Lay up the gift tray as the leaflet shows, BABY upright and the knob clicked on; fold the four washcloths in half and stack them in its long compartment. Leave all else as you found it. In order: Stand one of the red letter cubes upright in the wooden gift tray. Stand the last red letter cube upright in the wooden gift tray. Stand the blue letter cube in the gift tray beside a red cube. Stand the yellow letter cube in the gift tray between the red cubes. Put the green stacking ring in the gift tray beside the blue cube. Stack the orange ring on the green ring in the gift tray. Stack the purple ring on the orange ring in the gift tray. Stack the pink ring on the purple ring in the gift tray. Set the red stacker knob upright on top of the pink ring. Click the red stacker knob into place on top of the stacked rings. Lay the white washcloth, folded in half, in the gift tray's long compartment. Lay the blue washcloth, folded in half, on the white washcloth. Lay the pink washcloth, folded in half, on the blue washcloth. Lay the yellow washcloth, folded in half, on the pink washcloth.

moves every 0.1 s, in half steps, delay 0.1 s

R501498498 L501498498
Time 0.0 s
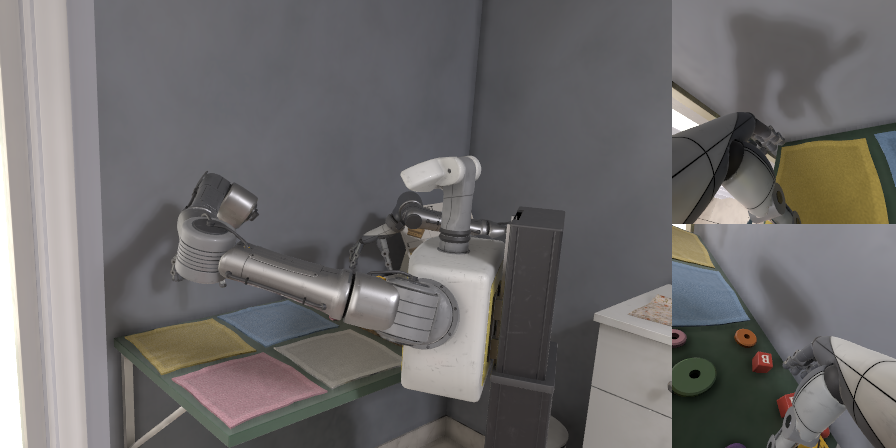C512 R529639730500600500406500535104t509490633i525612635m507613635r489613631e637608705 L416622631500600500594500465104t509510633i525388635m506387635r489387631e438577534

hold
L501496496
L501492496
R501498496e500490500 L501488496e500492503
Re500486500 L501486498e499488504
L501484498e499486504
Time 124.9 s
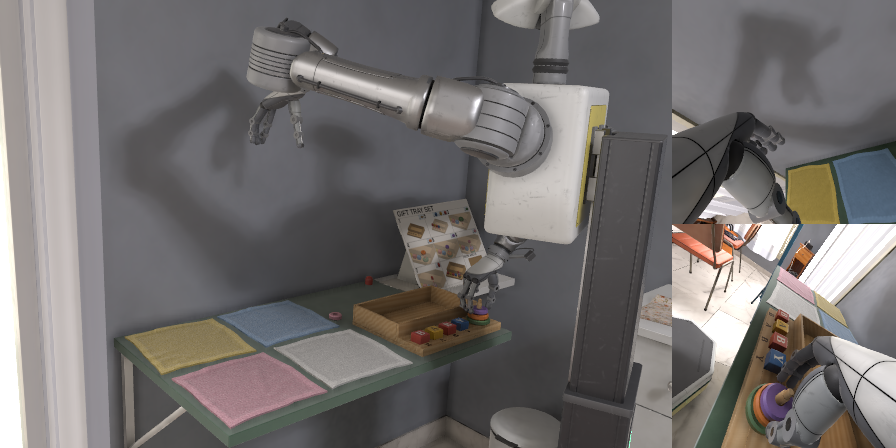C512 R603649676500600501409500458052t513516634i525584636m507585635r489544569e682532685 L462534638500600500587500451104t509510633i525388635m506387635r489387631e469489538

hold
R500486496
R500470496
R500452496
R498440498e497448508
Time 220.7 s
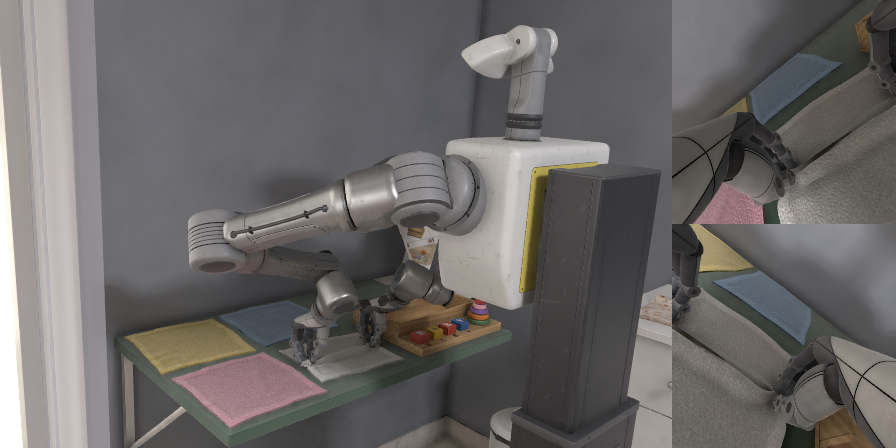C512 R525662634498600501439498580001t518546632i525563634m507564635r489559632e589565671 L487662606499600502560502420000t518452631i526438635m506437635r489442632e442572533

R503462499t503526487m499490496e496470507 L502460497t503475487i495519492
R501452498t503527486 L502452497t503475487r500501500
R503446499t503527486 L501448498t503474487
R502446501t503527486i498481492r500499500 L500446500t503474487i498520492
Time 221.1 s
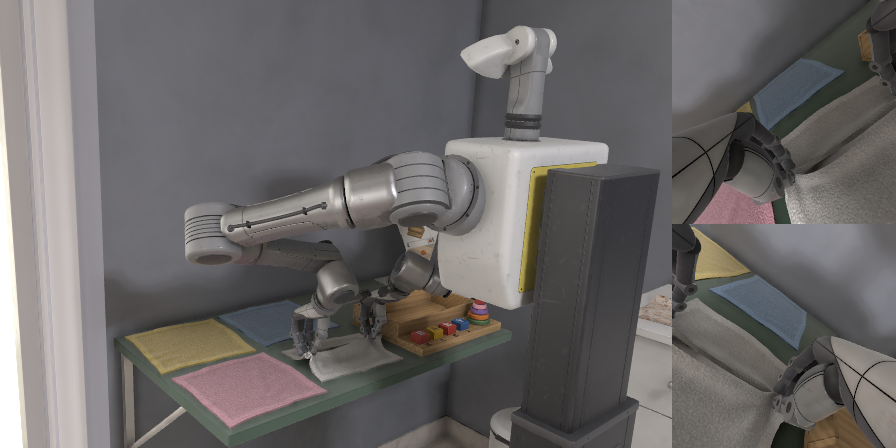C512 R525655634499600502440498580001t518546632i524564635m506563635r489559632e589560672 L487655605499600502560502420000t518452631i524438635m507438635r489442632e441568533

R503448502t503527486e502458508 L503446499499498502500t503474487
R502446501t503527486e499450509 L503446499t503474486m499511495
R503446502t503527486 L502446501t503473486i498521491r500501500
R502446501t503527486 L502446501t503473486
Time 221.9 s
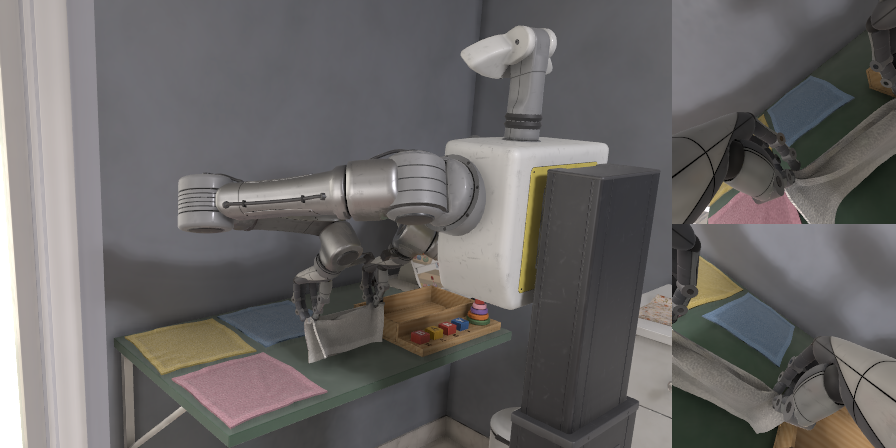C512 R525633635499600501439499579001t518546632i524564635m506563635r489558632e592543675 L487633606498600502561503421000t518452632i531442635m506439635r489444632e438554534

R502456504t503527486e508460502 L503456502t503473486i494519491e499482502
R502462504t503527486e508468502 L504464500t503474486i495520491e498478503
R503470502t503527486 L503472499t503474486
R503476502t503527486 L502476501t503474486
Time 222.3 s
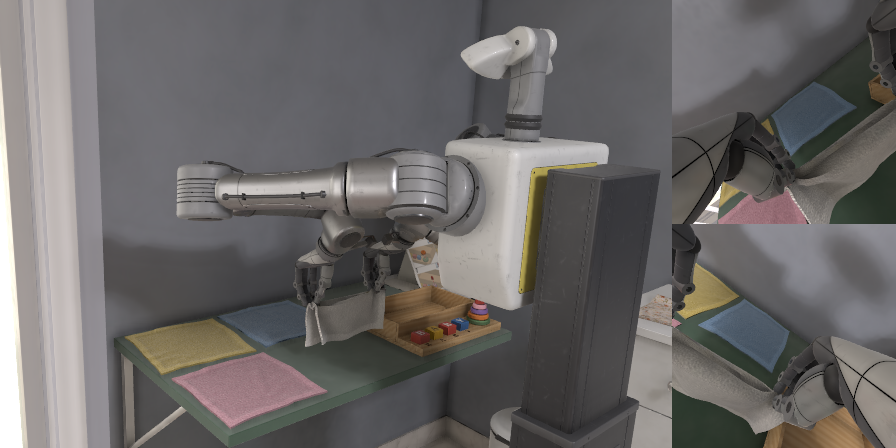C512 R526624636500600501439499579001t518546632i524564635m506563635r489558632e593536676 L488624607499600501561502421000t519451632i524437636m506439635r489445632e437549535

R503488499t503527486 L503486499t503474486r500501500
Rt503527486 Lt503474486
R501498498t503527486 Lt503474486
R502498501502498501500t503527486 Lt503474486
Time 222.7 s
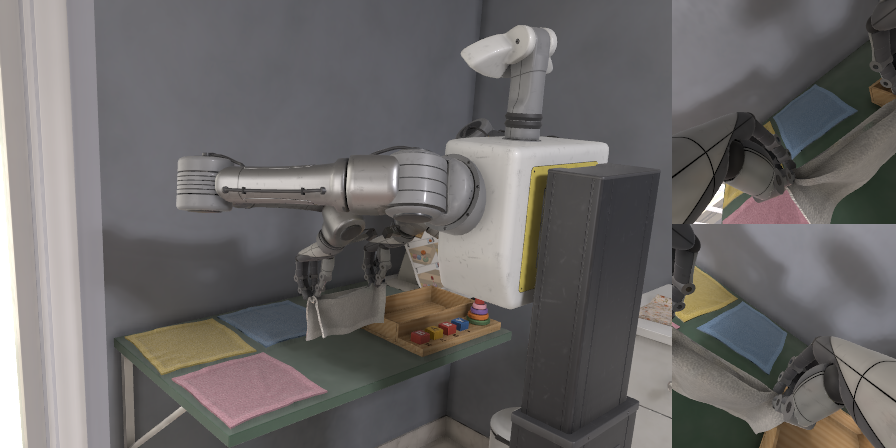C512 R526621637500600501439499579001t518546632i524564635m506563635r489558632e594533676 L488621607499600501562502421000t519451632i525438636m506439635r489445632e437546535

Rt503527486 Lt503474486
R503498499500500500500t503527486 Lt503474486
Rt503527486 Lt503474486
Rt503527486 Lt503474486
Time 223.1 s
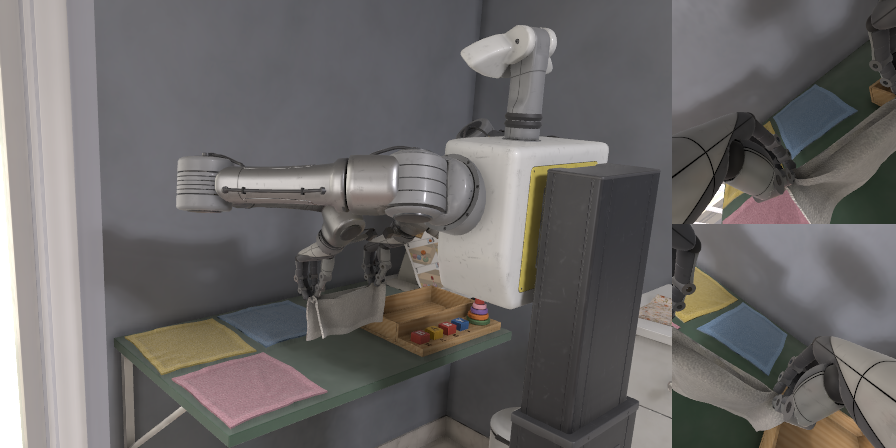C512 R526621637499600502439498579001t518546632i524564635m506563635r489558632e594533676 L488621607499600501561502421000t519451632i525438636m506439635r489446632e437546535

Rt503527486 Lt503474486
Rt503527486 Lt503474486
Rt503527486 Lt503474486
Rt503527486 Lt503474486
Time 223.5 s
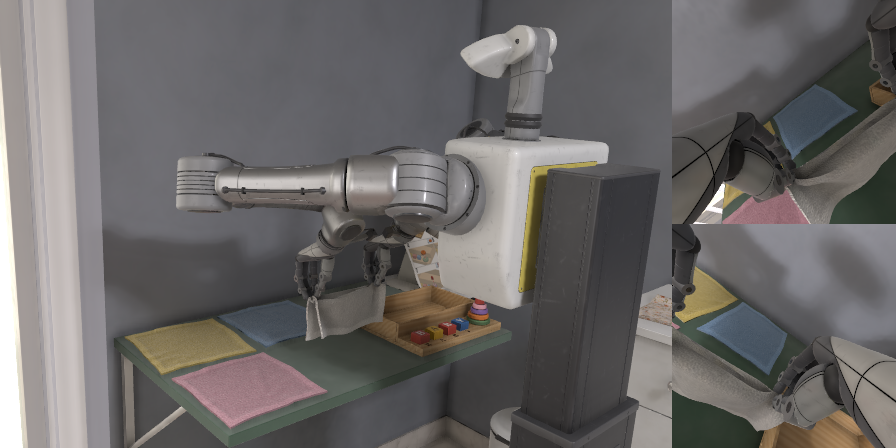C512 R526621637500600502439499579001t518546632i524564635m506563635r489558632e594533676 L488621607499600501561502421000t519451632i525438636m506439635r489446632e437546535

Rt503527486 Lt503474486
Rt503527486 Lt503474486
Rt503527486 Lt503474486
Rt503527486 Lt503474486
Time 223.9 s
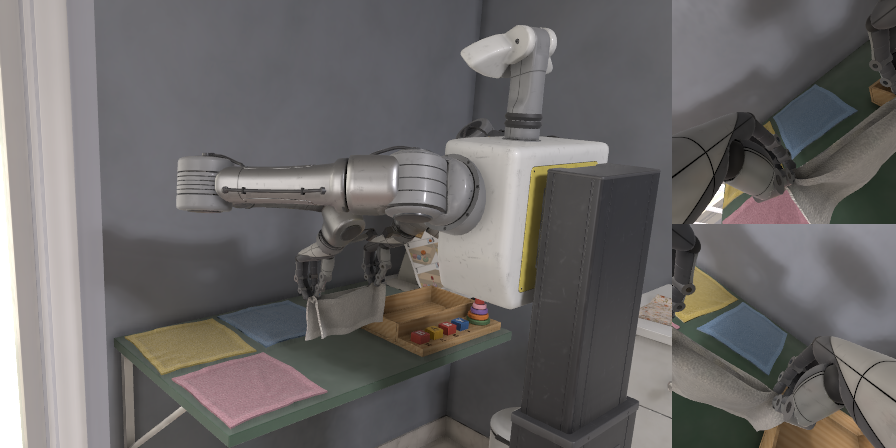C512 R526621637500600502439498579001t518546632i524564635m506563635r489558632e594533676 L488621607499600501561502421000t519451632i525438636m506439635r489446632e437546535

Rt503527486 Lt503474486
Rt503527486 Lt503474486
Rt503527486 Lt503474486
Rt503527486 Lt503474486
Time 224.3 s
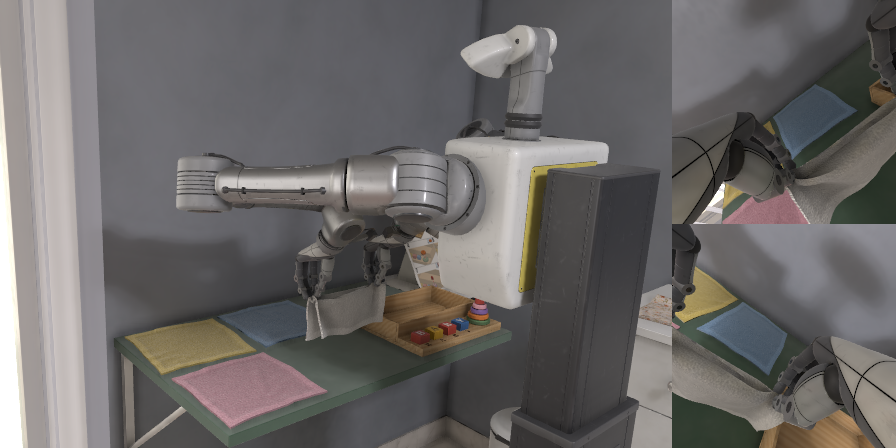C512 R526621637500600502439498579001t518546632i524564635m506563635r489558632e594533676 L488621607499600501561502421000t519451632i525438636m506439635r489446632e437546535

Rt503527486 Lt503474486
Rt503527486 Lt503474486
Rt503527486 Lt503474486
Rt503527486 Lt503474486
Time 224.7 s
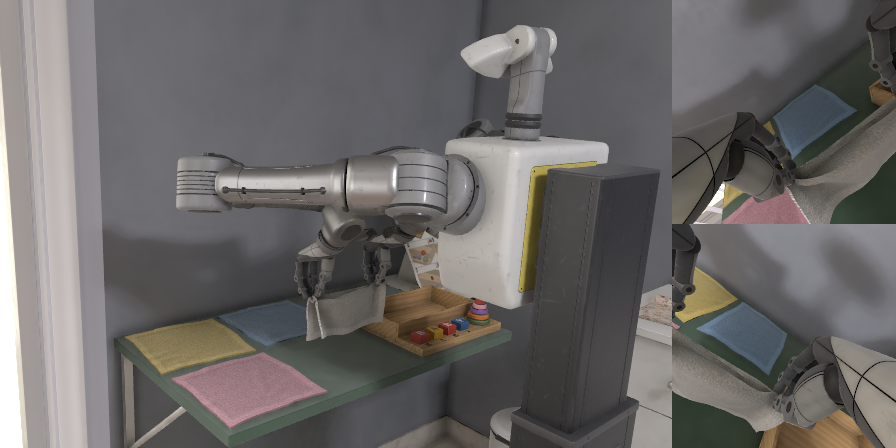C512 R526621637500600502439498579001t518546632i524564635m506563635r489558632e594533676 L488621607499600501561502421000t519451632i525438636m506439635r489446632e437546535

Rt503527486 Lt503474486
Rt503527486 Lt503474486
Rt503527486 Lt503474486
R503498502t503527486 L502498501t503474486
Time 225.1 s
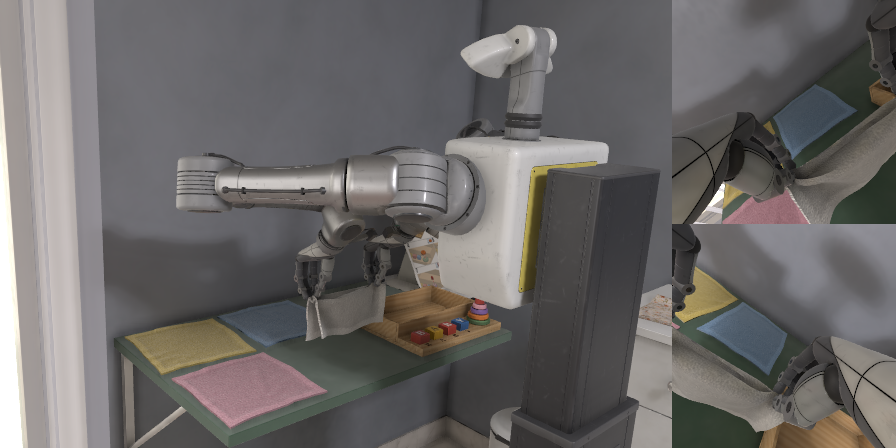C512 R526621637500600502439498579001t518546632i524564635m506563635r489558632e594533676 L488621607499600501561502421000t519451632i525438636m506439635r489446632e437546535

R506494509497500498500t503527486 L506494509497498498500t503474486
R513490517493498496500t503527486 L515490518495498497500t503474486
R520488529491498495500t503527486 L523488528493498496500t503474486
R528486538491498495500t503527486e555468506 L530488535493498493500t503474486
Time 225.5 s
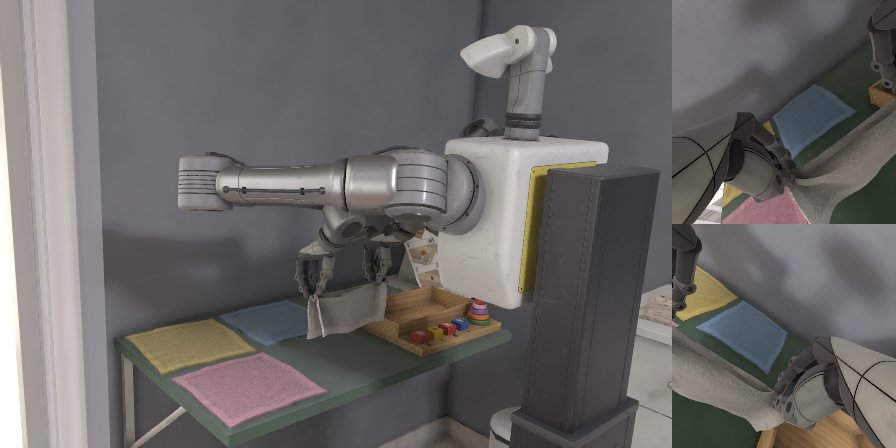C512 R527620638501600499438501579001t518546632i524564635m506562635r489558632e597531677 L489620609500600499562499422000t519451632i525438636m506439635r489446632e438546538

R536486545491498495500t503527486e567466506 L539486543491498492500t503474486
R542488549491498495500t503527486e574464505 L545486549491498492500t503474486
R547490550493498493500t503527486e575470504 L550490549493498493500t503474486
R550492549494498494500t503527486e577480500 L551494547t503474486
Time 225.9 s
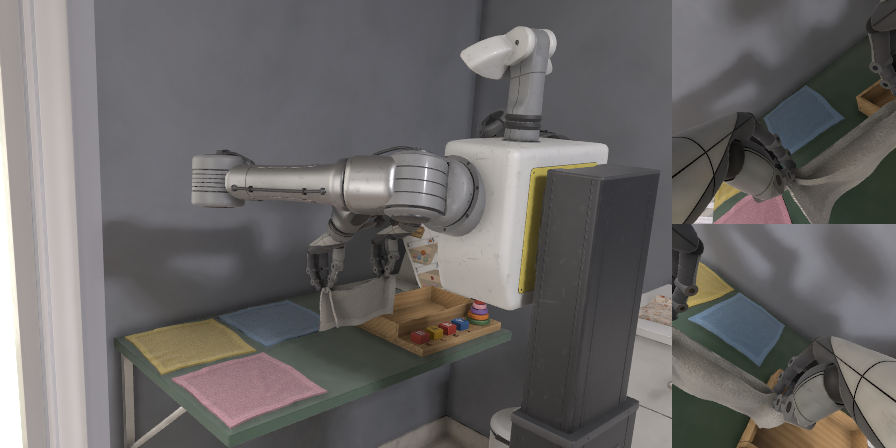C512 R533618647505600493437508577000t518546632i524564635m506562635r489558632e611525678 L496618617505600493563491423000t519451632i525438636m506439635r489446632e442546549

R551494547495500497500t503527486e573482495 L552496546497500498500t503474486
R552494546497500498500t503526486 L552494546497500498500t503474486
R552496546t503526486 L553496544498500496500t503474486
R553500544498500496500t503526486 L554498542499500497500t503474486
